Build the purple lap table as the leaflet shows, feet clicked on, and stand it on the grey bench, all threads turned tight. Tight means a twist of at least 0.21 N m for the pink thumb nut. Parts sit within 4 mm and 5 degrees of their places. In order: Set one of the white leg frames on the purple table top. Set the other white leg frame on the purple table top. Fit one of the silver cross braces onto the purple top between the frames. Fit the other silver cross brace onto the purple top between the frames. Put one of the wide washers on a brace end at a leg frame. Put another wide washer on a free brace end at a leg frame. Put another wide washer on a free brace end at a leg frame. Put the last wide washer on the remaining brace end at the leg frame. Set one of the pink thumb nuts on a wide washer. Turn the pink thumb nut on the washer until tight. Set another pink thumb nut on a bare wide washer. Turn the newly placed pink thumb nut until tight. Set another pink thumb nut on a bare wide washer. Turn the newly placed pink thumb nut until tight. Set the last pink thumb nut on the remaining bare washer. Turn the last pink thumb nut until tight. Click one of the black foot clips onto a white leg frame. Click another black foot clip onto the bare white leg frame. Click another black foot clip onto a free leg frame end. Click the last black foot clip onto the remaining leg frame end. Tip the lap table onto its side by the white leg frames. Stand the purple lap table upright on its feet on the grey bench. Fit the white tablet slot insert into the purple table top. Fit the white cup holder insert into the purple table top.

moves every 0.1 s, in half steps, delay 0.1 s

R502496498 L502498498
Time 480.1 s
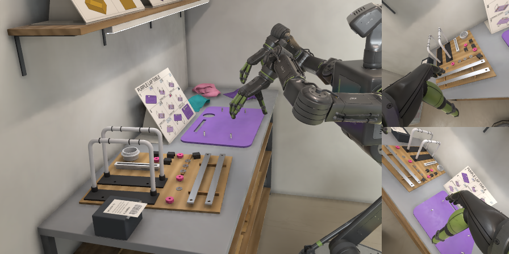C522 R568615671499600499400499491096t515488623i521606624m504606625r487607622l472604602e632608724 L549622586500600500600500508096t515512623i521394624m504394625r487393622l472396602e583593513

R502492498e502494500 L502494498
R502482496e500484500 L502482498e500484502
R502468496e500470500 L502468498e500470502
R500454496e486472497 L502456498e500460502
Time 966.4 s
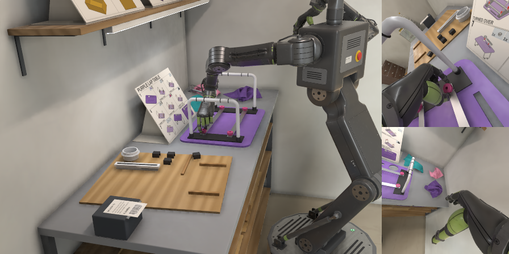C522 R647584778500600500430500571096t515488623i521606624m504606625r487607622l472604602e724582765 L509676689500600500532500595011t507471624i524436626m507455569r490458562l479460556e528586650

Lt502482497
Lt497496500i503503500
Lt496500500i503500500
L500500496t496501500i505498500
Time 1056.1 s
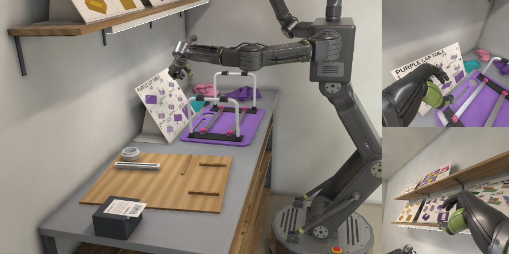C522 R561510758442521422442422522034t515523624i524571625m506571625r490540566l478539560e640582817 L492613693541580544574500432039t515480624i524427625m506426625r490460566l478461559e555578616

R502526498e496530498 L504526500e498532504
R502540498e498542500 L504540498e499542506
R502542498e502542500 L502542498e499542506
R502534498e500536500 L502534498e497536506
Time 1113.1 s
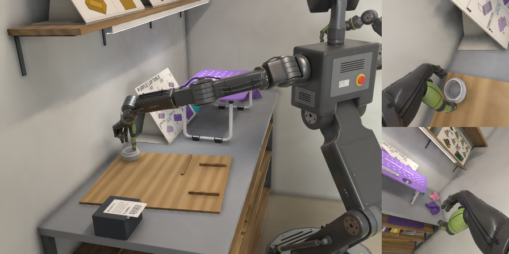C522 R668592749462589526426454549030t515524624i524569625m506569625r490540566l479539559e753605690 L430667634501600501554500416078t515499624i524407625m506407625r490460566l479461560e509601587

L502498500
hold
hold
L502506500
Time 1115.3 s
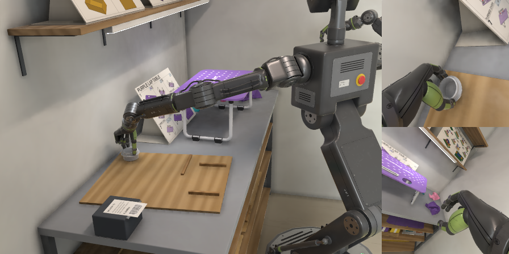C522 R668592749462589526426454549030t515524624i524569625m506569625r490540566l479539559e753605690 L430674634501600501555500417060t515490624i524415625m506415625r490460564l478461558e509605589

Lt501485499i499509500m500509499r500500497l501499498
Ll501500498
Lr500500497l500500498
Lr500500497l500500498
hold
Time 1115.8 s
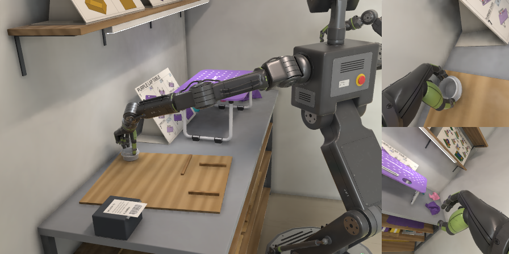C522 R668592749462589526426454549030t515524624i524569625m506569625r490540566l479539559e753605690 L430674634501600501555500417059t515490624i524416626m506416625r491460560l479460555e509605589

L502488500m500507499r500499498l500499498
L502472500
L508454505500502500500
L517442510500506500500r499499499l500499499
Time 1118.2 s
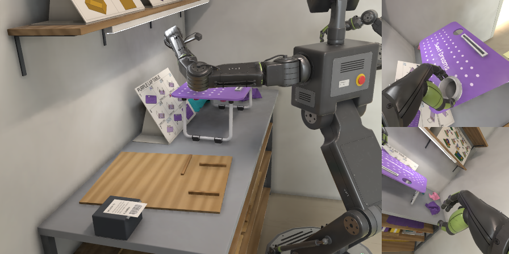C522 R668592749462589526426454549030t515524624i524569625m506569625r490540566l479539559e753605690 L506610689515598484463491408059t515490624i524416626m506416625r490458556l478458551e506592611

L584490566514528505500
L584490566514526505500
L584494566515526507500
L584496568517528510500
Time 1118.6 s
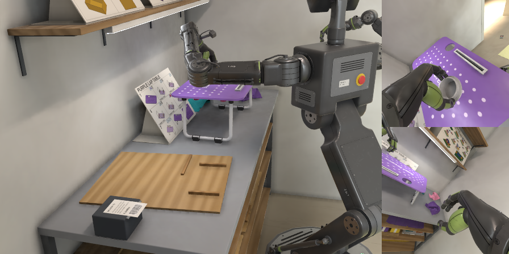C522 R668592749462589526426454549030t515524624i524569625m506569625r490540566l479539559e753605690 L524609704508599491444497417059t515490624i524416626m506416625r490458556l478458551e508591624

L584498566515528511500
L584498566515526511500
L582500566513526509500e528492571
L582502566513526509500
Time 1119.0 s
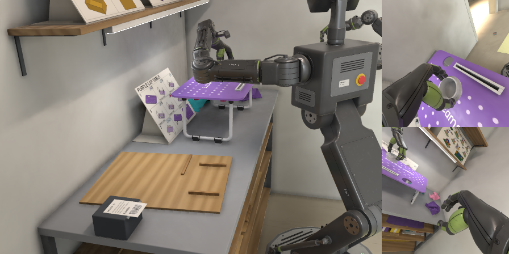C522 R668592749462589526426454549030t515524624i524569625m506569625r490540566l479539559e753605690 L543609720499600502428501431059t515490624i524416626m506416625r490458556l478458551e513591640

L580502568511528509500
L578504568509528507500
L574510565508524505500
L567516558506522503500
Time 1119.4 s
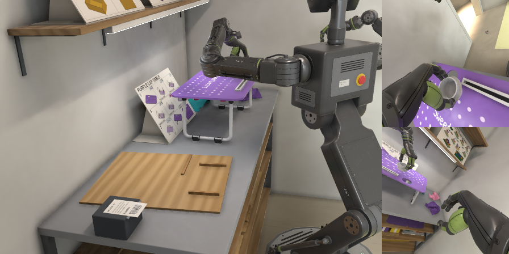C522 R668592749462589526426454549030t515524624i524569625m506569625r490540566l479539559e753605690 L561610736494599509415500447059t515490624i524416626m506416625r490458556l478458551e524590657

L550518541504516502500
L530520523502510500500t502484498r500499500
L511516509
L502510500500502500500
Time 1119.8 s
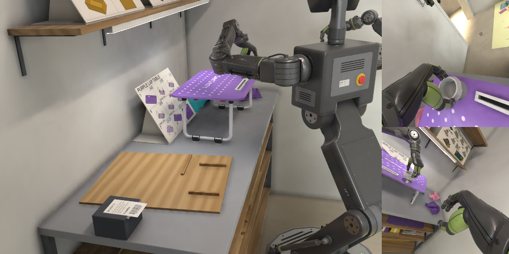C522 R668592749462589526426454549030t515524624i524569625m506569625r490540566l479539559e753605690 L571615745495599511410500457059t516489624i524416626m506416625r490457556l478458551e531592664

L500504496
L500500496502500500500
Le498496500
L498498498
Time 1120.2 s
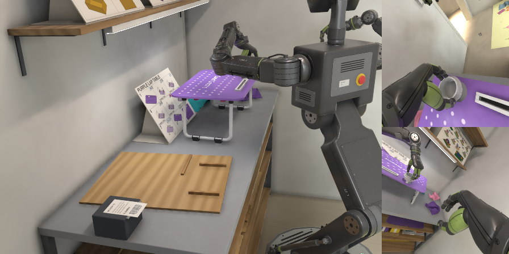C522 R668592749462589526426454549030t515524624i524569625m506569625r490540566l479539559e753605690 L571616745494599512410500457059t516489624i524416626m506416625r490457556l478458551e530592664

hold
hold
hold
L498498496
L497498494
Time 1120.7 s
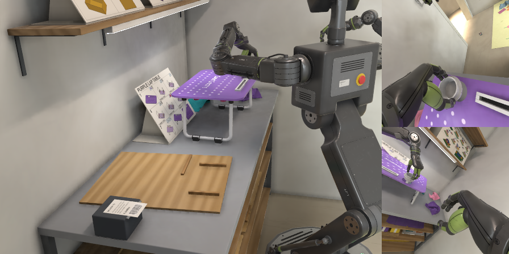C522 R668592749462589526426454549030t515524624i524569625m506569625r490540566l479539559e753605690 L571616745494599512410500457059t516489624i524416626m506416625r490457556l478458551e530592664

hold
Lt500484499
hold
hold
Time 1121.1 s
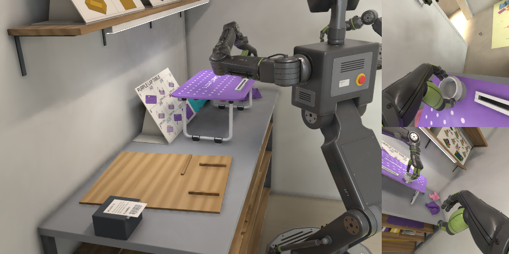C522 R668592749462589526426454549030t515524624i524569625m506569625r490540566l479539559e753605690 L570616745494599512410500457059t516490624i524416626m506416625r490457556l478458551e530592663

hold
L498500496
L498504496498500500500
L498506496
L500506496
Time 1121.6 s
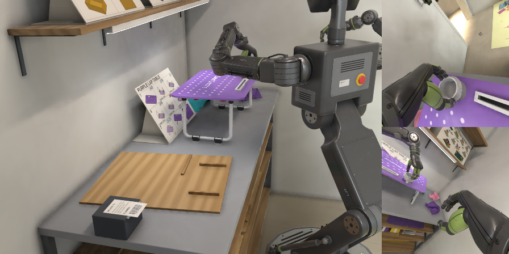C522 R668592749462589526426454549030t515524624i524569625m506569625r490540566l479539559e753605690 L570617745494599511410500457059t516489624i524416626m506416625r490457556l478458551e530593663

L498506496
L498506496
L498506496
L500506496
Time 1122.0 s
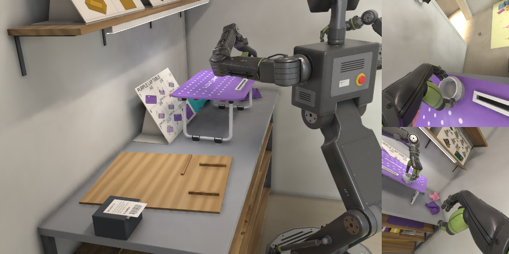C522 R668592749462589526426454549030t515524624i524569625m506569625r490540566l479539559e753605690 L570619745495599511410500457059t516489624i524416626m506416625r490457556l478458551e530594663

L501504494
L501502492498500498500
L501502494
L500502496496500498500
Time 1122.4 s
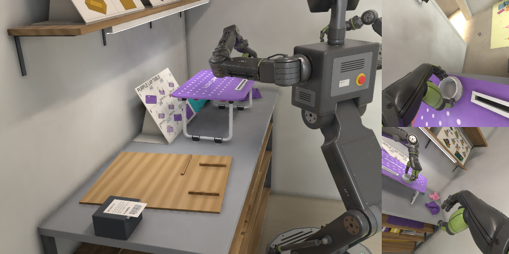C522 R668592749462589526426454549030t515524624i524569625m506569625r490540566l479539559e753605690 L571620744495599510410500457059t515489624i524416626m506416625r490457556l478458551e529595663

L498504498494500497500
L498506500492500497500
L498506502494500497500
L498504500496500498500
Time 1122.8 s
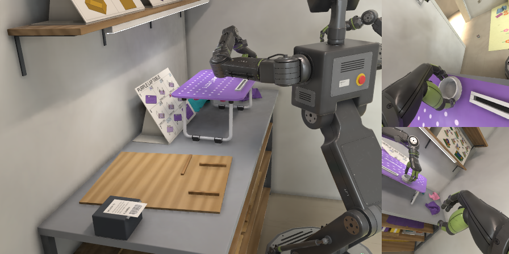C522 R668592749462589526426454549030t515524624i524569625m506569625r490540566l479539559e753605690 L571622744497600506410500457059t515489624i524416626m506416625r490457556l478458551e531595664

L498502498496500498500
L498502500496500498500
L498504500
L498504500498500500500
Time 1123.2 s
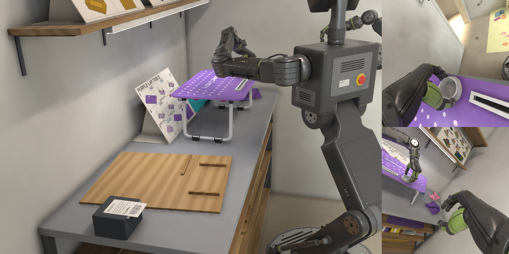C522 R668592749462589526426454549030t515524624i524569625m506569625r490540566l479539559e753605690 L570623745499600503410500457059t515489624i524416626m506416625r490457556l478458551e532595665

L498504500496500498500
L498502498496500498500
L496502498
L498504498498500500500
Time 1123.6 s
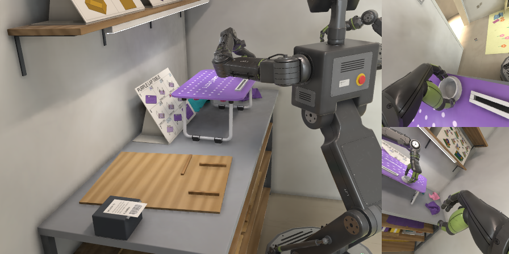C522 R668592749462589526426454549030t515524624i524569625m506569625r490540566l479539559e753605690 L570624745500600500410500457059t515489624i524416626m506416625r490457556l478458551e533595666

L500504498
L500504498498500498500
L498506498
L498506498
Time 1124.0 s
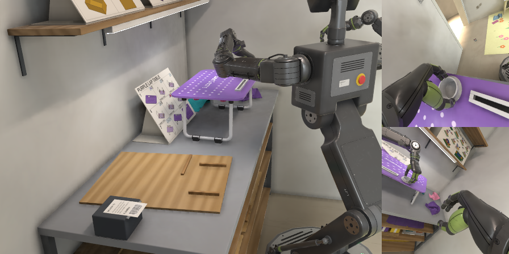C522 R668592749462589526426454549030t515524624i524569625m506569625r490540566l479539559e753605690 L570626745501600499410500457059t515489624i524416626m506416625r490457556l478458551e534596667

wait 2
Lt501490500i499505500m500505500
Lt500498500i500501500m500501500
Lt500501500i500498500m500498500
Lt500503500i500496500m500496500
Lt500507500i500493500m500493500r500500501l500500501
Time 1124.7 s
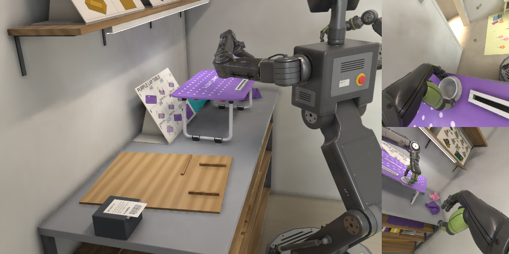C522 R668592749462589526426454549030t515524624i524569625m506569625r490540566l479539559e753605690 L570626745501600499410500457063t515492625i524414626m506414625r490457556l478458551e534596667

Lt500509500i500493500m500493500r500502503l501502503
Lt500506500i500496500m500496500r500503504l501503504
Lr500502507l500501503
L498492498l500501502
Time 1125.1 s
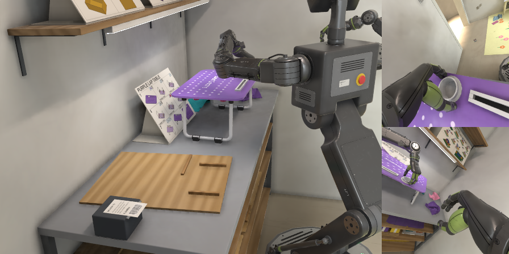C522 R668592749462589526426454549030t515524624i524569625m506569625r490540566l479539559e753605690 L570627745501600499410500457077t515499625i524408626m506407625r490460561l478460555e534597667

L498476498r500500504l500500502
L498458496r500500502
L497446492r500500502l500500502e500464504
L488440483
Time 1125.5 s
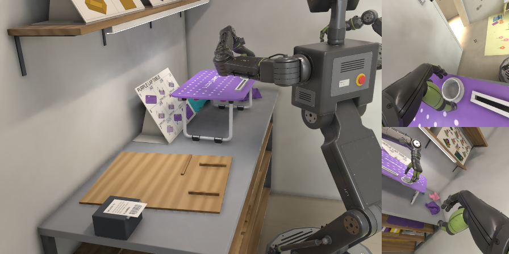C522 R668592749462589526426454549030t515524624i524569625m506569625r490540566l479539559e753606690 L570619745501600499410500457077t515499625i524408626m506407625r490460565l478460557e534592667

L467438461l500500502
L451440441
L438446430
L435454424l501500501
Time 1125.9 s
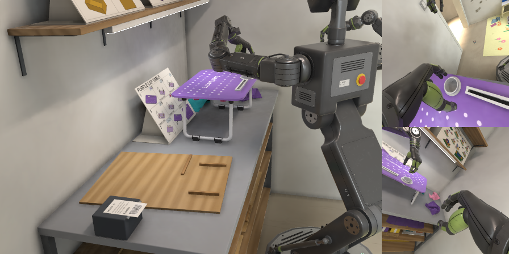C522 R668592749462589526426454549030t515524624i524569625m506569625r490540566l479539559e753605690 L560606734501600499410500457077t515499625i524408626m506407625r490460566l478460559e526587659

L435458422
L437458424e459488442
L440462430l500501501e467486449
L449466439e476490460
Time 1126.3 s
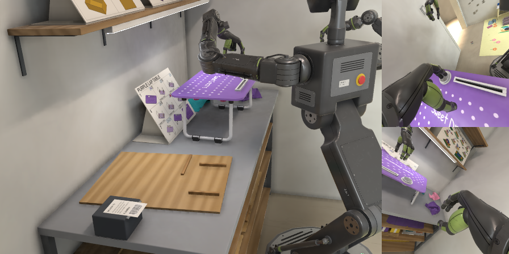C522 R668592749462589526426454549030t515524624i524569625m506569625r490540566l479539559e753606690 L546597718501600500410500457077t515499625i524408626m506407625r490460566l479461559e516585646

L464476456e484490472
L477486472
L488492483
L493494489
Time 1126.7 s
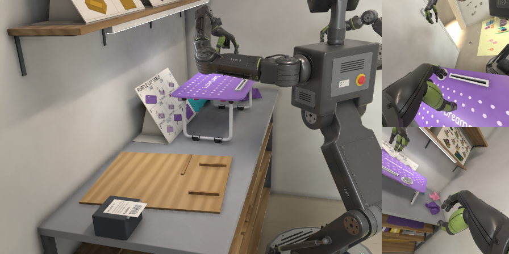C522 R668592749462589526426454549030t515524624i524569625m506569625r490540566l479539559e753606690 L540594711501600499410500457077t515499625i524408626m506407625r490460566l479461560e514584641

hold
hold
hold
hold
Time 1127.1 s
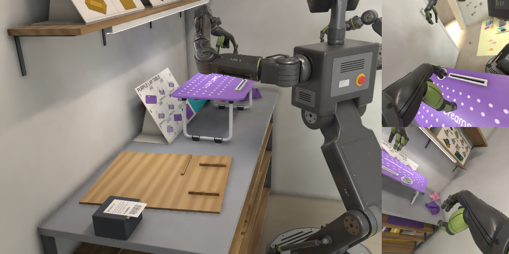C522 R668592749462589526426454549030t515524624i524569625m506569625r490540566l479539559e753606690 L540594711501600499410500457077t515499625i524408626m506407625r490460566l479461560e514584640

hold
hold
hold
hold
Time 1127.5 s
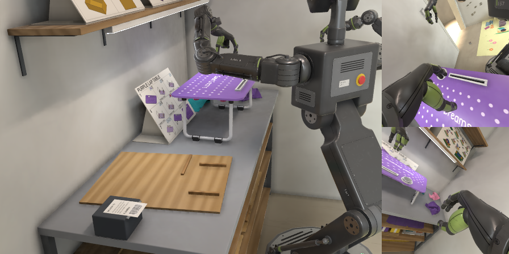C522 R668592749462589526426454549030t515524624i524569625m506569625r490540566l479539559e753606690 L540594711501600499410500457077t515499625i524408626m506407625r490460566l479461560e514584640

hold
hold
hold
hold
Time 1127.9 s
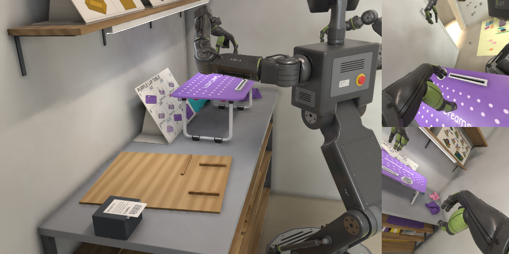C522 R668592749462589526426454549030t515524624i524569625m506569625r490540566l479539559e753606690 L540594711501600499410500457077t515499625i524408626m506407625r490460566l479461560e514584640

done
